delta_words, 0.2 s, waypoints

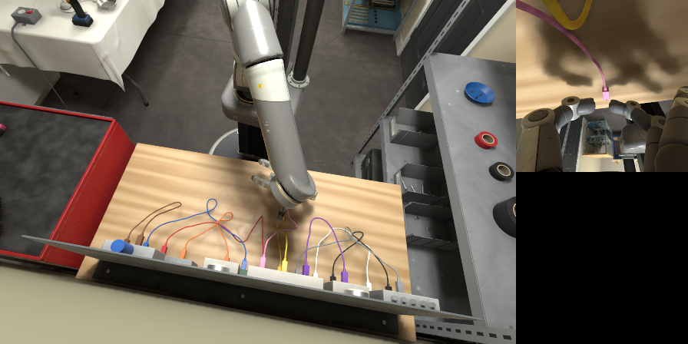R 141 777 351, 16 90 41, -90 -3 43, 21, tips 0 -23 158, 30 124 158, 0 21 160, -30 125 156. Base. Camera 1666, 3 89 46, 100 -3 0

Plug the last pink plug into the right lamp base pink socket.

R left 2 down 7 away 2 tipaway 1 ccw 4 open 1t500500500i500502498m500500500r500500500 B500500500
